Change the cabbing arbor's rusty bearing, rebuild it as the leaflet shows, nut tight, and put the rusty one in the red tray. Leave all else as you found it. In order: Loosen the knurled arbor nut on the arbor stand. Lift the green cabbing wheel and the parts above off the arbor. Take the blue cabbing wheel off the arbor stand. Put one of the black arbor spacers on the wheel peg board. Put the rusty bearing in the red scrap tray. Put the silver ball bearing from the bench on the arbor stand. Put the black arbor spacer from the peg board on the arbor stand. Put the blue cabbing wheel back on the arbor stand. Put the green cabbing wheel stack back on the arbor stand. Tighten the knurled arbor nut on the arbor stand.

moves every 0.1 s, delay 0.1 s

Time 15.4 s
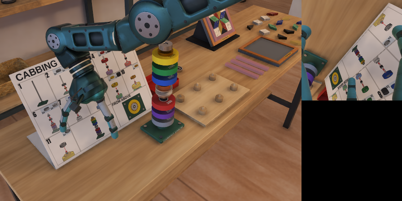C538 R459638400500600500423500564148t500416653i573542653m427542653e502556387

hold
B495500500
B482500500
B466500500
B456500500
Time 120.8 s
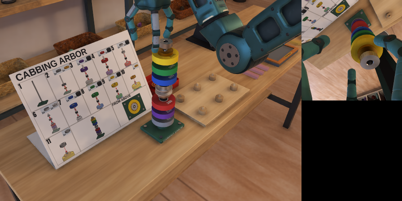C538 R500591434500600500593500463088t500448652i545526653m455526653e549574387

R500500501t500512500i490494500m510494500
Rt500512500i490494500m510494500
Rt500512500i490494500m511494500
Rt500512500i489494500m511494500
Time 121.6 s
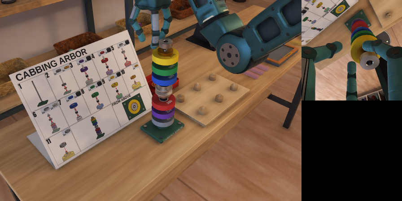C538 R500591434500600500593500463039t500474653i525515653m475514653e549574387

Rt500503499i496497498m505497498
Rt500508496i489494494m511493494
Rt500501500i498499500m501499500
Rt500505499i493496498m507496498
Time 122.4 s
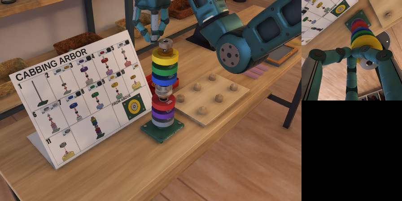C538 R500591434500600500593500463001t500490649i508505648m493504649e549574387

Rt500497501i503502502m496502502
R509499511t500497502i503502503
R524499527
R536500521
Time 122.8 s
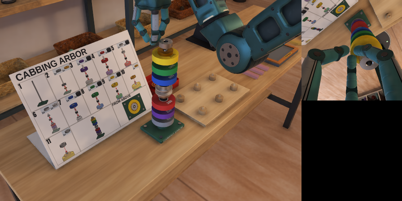C538 R501591435500600500593500463011t500485652i512507652m489507651e549574388

R542502495m498501501
R539503469
R532502455m493504504
R509501459
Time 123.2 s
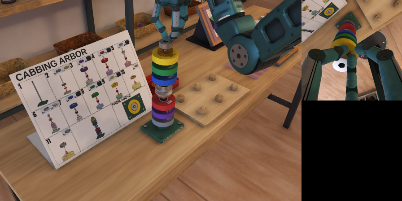C538 R516591436500600500593500463011t500485653i513508653m491505650e557577387

R477501467m499501501
R454502481499499499500
R444502492t500493503
R459503512t500491503m501500499
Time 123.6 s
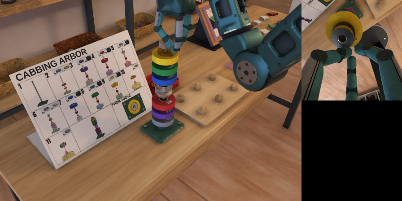C538 R512590423500600500593500463010t500491650i513508653m486508653e555580380

R482501537t500498500
R508502550i504502501
R522502552t500502500i508505503
R531501529t500501500i507504503
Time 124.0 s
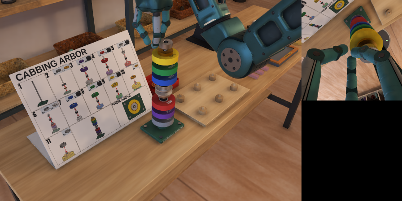C538 R502591433501600500593499464010t500484653i508505650m487507652e550575387

R542502497i502501501
R540502468m497502502
R532502455m494504504
R507501459m496502502
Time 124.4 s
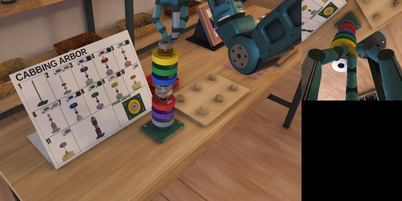C538 R516591436500600500593500463012t500485653i514508653m490506651e557578387

R477501469
R454502482i499500500m500500499
R444502492t500493504
R458502512t500490505
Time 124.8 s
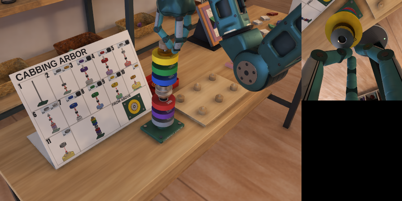C538 R512591423500600500593500463010t500492649i514508653m486508653e556580380

R482500537t500497501
R507503551t500500499
R522503553i507504503
R532501529i507504503
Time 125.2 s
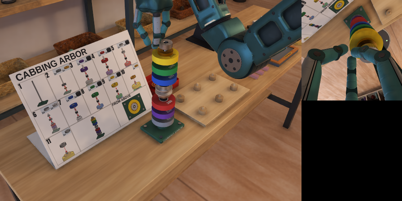C538 R502591433501600500593499464011t500484653i508505650m487508652e550575386

R542501496i502501501m501499500
R540501467m497501502
R532502455m494503504
R507501459
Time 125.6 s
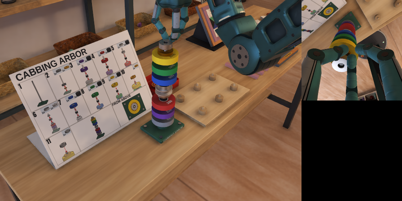C538 R516591436500600500593500463012t500484652i514508653m490506651e557578387

R476502469m499501500
R454502482
R445502492t500492504
R457502512t500490505
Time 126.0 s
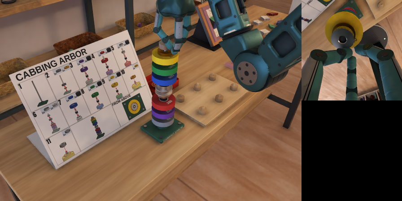C538 R512591423500600500593500463010t500492649i514508653m487508652e556581380

R476500537t500498501
R494502541t500501500
R501502526i505503502
R501500508
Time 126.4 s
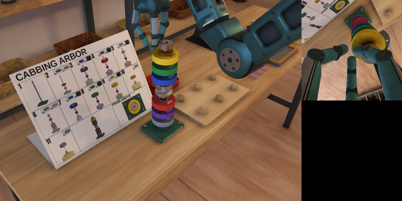C538 R500592432501600500593499463014t500484653i511507652m486508652e549575386

hold
hold
hold
Ri499500500
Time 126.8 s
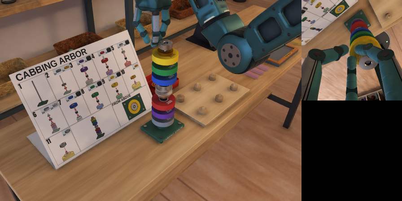C538 R501592434500600500593500464015t500485653i514508653m486508652e549574387

hold
hold
R501500501
hold
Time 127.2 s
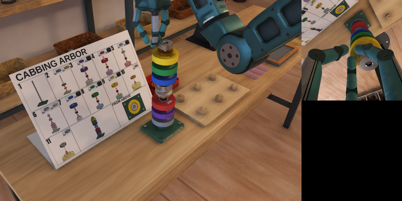C538 R501592435500600500593500464014t500485653i513508653m486508652e549574387

hold
hold
hold
R515500517
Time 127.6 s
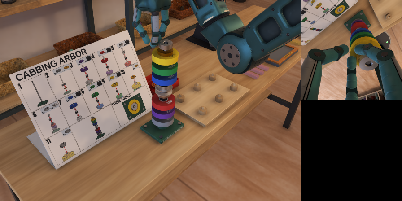C538 R501592435500600500593500464014t500485653i513508653m486508652e549574387

R530499528
R539499512
R542502483
R537502462m496502503
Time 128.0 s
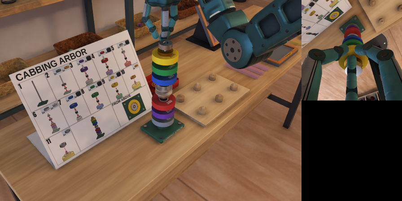C538 R509591441500600500593500463011t500485653i513508653m490506650e554574390

R526502455m493504504
R496501463m498501501
R467502473t500499500
R448502486
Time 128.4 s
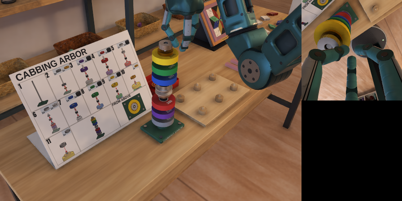C538 R519592427500600501593501463012t500488651i513508653m486508653e560581381

R446502499t500490504
R468502522
R490502546t500498501
R513504555t500501500i505503502
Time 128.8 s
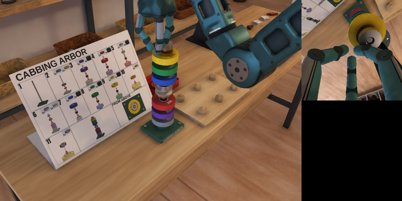C538 R502591425501600500593500463011t500484653i509505650m486508653e550578382

R526503547i510506505
R537500517i504502502
R544501483
R538501460
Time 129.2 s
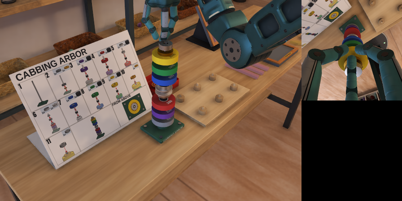C538 R509592442500600500593500463012t500485653i514508653m490506651e554574390

R524501454m496502502
R494501462
R465502474i499500499
R447501487t500497501
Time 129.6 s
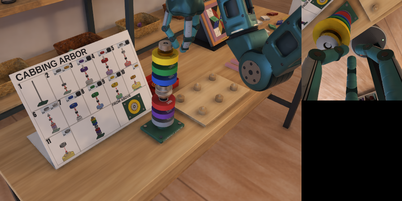C538 R519592426500600501593501463013t500488651i514508653m486508653e560582380

R445501499t500491504
R466501522
R490501547t500499501
R514503557t500501500i504502503m501500500
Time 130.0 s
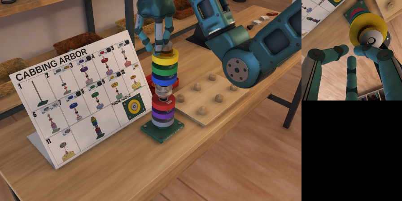C538 R501592424501600500593500464012t500484653i510506650m486508653e550578381

R528503550i507504504
R537500517
R546500482i501500500m500500499
R540500458
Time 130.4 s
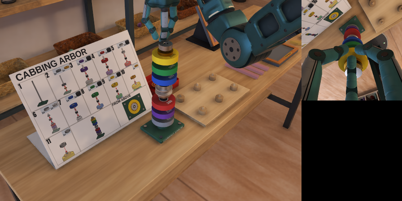C538 R509593443500600500593499463013t500485653i514508653m489506652e554574391

R529500453m497502501
R514501469
R503501488
hold
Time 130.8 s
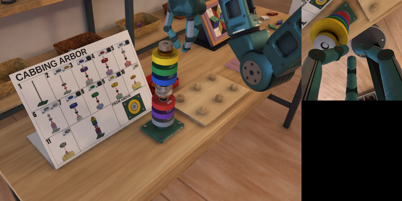C538 R522592427500600501593501463014t500485653i514508653m487508652e561582380

hold
R501500499
hold
R500496498t500495500i504502500m495503501
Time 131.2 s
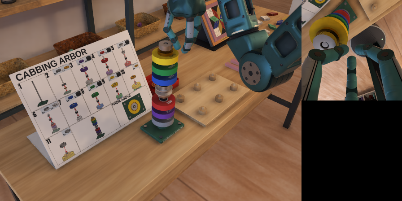C538 R522593427500600500593500464014t500485653i514508653m487508652e561582380

R499491500t500489500i509505500m491505501
R497487502500498500500t500485500i513508500m487508500
R493487503500495500500t500488500i511506500
R489491504500493500500
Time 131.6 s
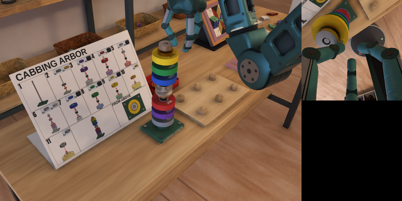C538 R521589427500600500593500464033t500474653i521512653m479512653e560581382

R486496505500491500500m497502500
R484499505500490500500
R484499506500489500500
R485500506500489500500
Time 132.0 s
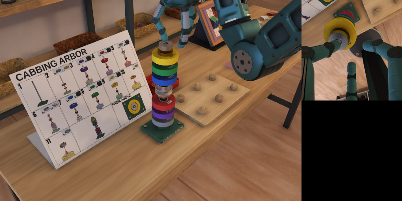C538 R516587429500600500597500476047t500468653i528516653m473516653e557578386

R486500506500490501500
R489502504500490501500
R494505502500489500500
R498509500500487500500
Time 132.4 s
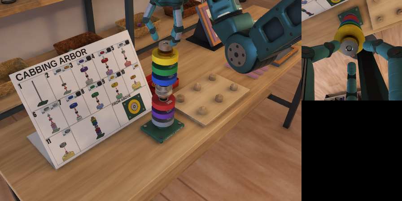C538 R511587431500600500600500491048t500468653i528516653m472516653e554575389

R500511500500486500500
R501511500500487500500
R501510500500487500500
R501507500500490500500
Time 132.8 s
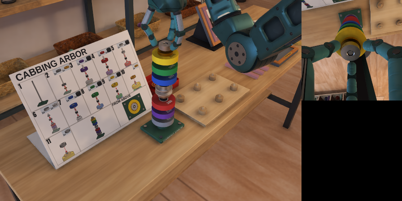C538 R510591431500600500600500509048t500468653i528516653m472516653e554575389

R500504500
hold
hold
hold
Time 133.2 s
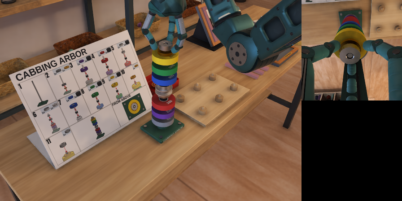C538 R510593431500600500598500518048t500468653i528516653m472516653e555575389

hold
hold
R500499499
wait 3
R499500499
R498500499
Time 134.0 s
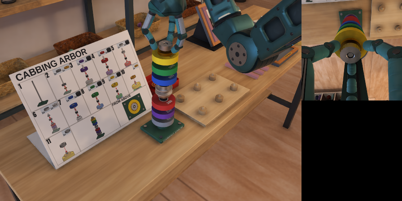C538 R510593431500600500598500518048t500468653i528516653m472516653e555575389

R498500499
hold
hold
hold
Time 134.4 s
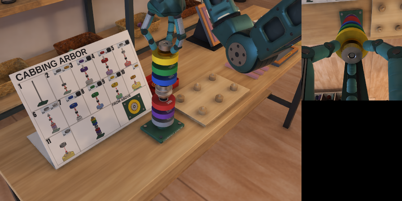C538 R510593430500600500598500518048t500468653i528516653m472516653e554575389

Rt500506500i495497500m505497500
hold
Rt500506500m505497500
Rt500506500i495497500m505497500
Rt500502499i499499499m502499499
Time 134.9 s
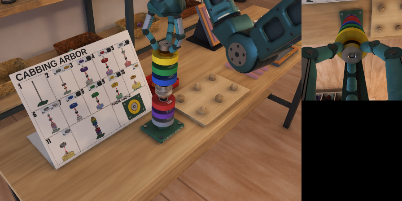C538 R510593430500600500598500518035t500475653i523513653m477513653e554575389

Rt500511495i487493494m513492494
Rt500518491i478487487m523487487
Rt500520490i476486486m525486485
R500499500500503501500t500522489i474485484m527484483
R500499500500509501500t500525487i469482480m532482479
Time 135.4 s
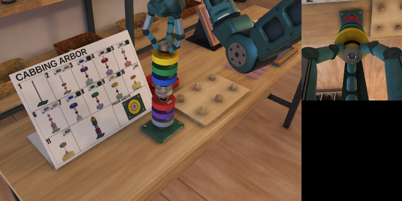C538 R510593430500600500598500518031t500477652i521512651m479512652e554575389

R500499500500515500500t500529484i465480475m536479474
R500499500500517500500t500530482i464479473m537479472
R500499500500515500500t500530483i465480474m536479473
R500499500500511500500t500529483
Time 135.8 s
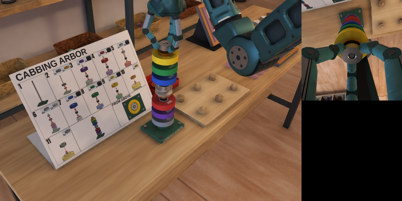C538 R510593430500600500600500502030t500477652i520512651m479512652e555577387

R500498500501508500500
R500499500501507500500
R501499500500507500500
R501498500500507500500t500529483i463479473m537479472
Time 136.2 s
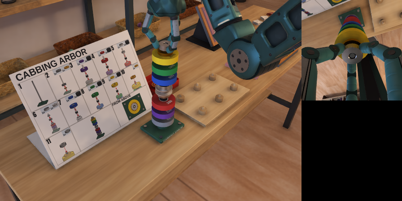C538 R509593430500600500600500491031t500478651i521512651m479512652e555577386

R501498499500507500500t500529483i463479472m538478471
R502498499500507500500
R502499499500507500500
R502499499500506500500t500527485i463480473m538479472
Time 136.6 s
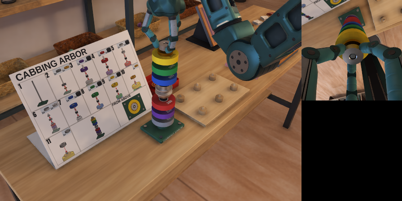C538 R509593431500600500599500483030t500479651i521512651m478513652e555578385

R502499498500506500500
R502499498500507500500
R502499498500509500500t500526485i463480473m538479472
R502499498500513500500t500525486i464481474m538479473
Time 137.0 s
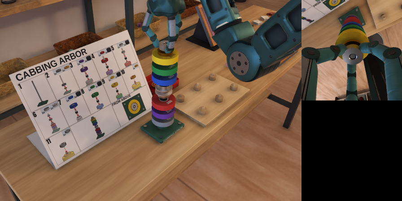C538 R509593431500600500597500476030t500480650i521512651m478513652e555578384

R502499498500514500500i463481474m537480473
R501499499500511500500i463481473m537480472
R501499499500508500500t500527485i464481474m536481473
R501499500500507500500i464481474m536481474
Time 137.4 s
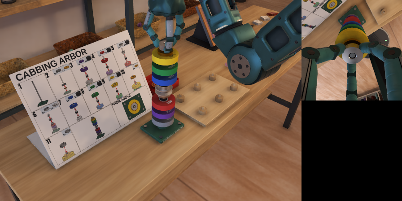C538 R509593431500600500592500462030t500478651i521512651m479512651e555579383

R501499499500507500500i464481474m536481474
R501499499500507500500t500526485i464482474m536481474
R501499499500508500500i464482474m536481474
R501499500500508500500i464482474m536481474
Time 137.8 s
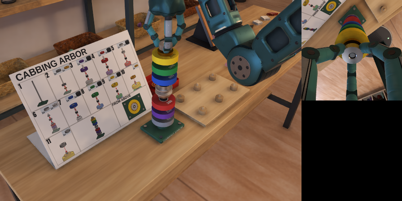C538 R509593431500600500589500455030t500478651i521512651m479512651e555579382

R501499500500508500500t500527485i463481474m536481474
R500500499500499500500i463481473m537481472
Rt500528484i463481473m537481472
Ri463481473m537481473
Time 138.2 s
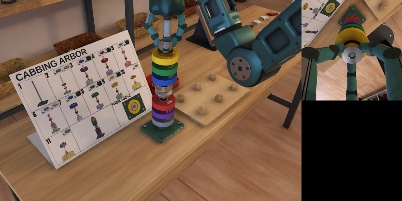C538 R510593430500600500588500452030t500478651i521512651m479512651e555579382

Ri463481473m537481473
Ri463481473m537481473
Rt500523488i469484480m531484480
R500499500500501500500t500509496i487493494m513493494
R500499500500500500500t500499500i500500501m500500501
R500500500500498500500t500499500i501500500m499500500
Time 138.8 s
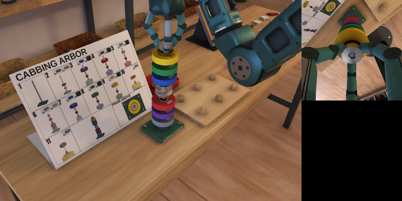C538 R510593430500600500589500454032t500477651i521512652m479512652e555579382

R500500500t500499500i501501500m499501500
R500498500500501500500t500499499i501501499m499501499
R500494500500503500500t500495500i504502500m496502500
R500486499500500500500t500487500i510506500m491505500
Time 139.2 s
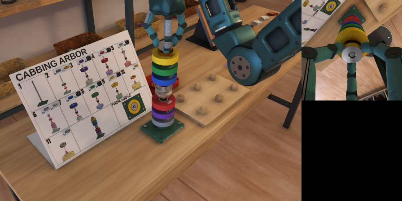C538 R510593430500600500589500454037t500474651i524514652m477513652e555579382

R500480498500496500500t500483501i513508500m487508500
R498481492500494500500m489506500
R496487484500493500500i506503500
R493495470500491500500
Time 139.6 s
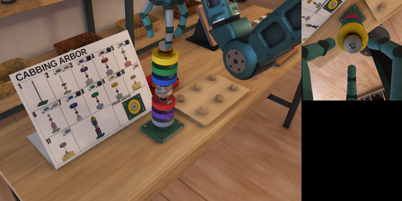C538 R509586428500600501591501459067t500457652i536521652m464521652e552577385

R490501457499489499500
R488504449499487499500
R488504449500487500500
R490503458500489500500
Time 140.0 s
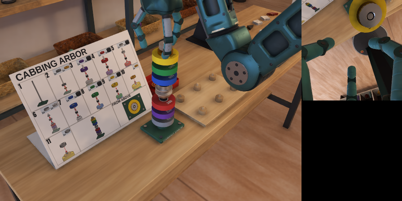C538 R505586411500600500597500474069t500457652i537521652m463521652e551579378

R493502470499492500500
R496501484
hold
R500500500
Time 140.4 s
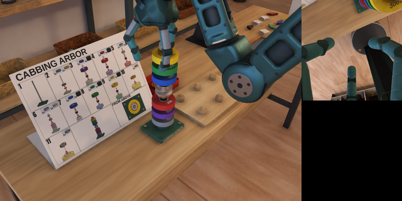C538 R502587400500600500599500483069t500457652i537521652m463521652e550582372

hold
R500500500
hold
hold
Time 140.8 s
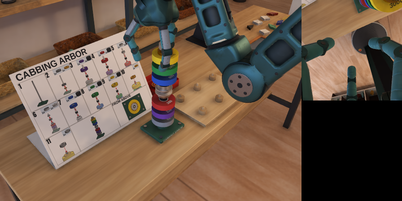C538 R502587400500600500599500483069t500457652i537521652m463521652e550582372

hold
hold
hold
hold
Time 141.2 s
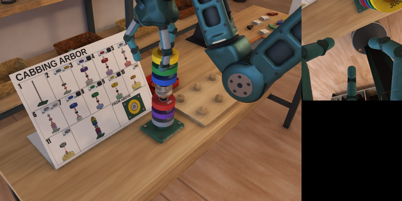C538 R502587400500600500599500483069t500457652i537521652m463521652e550582372

done
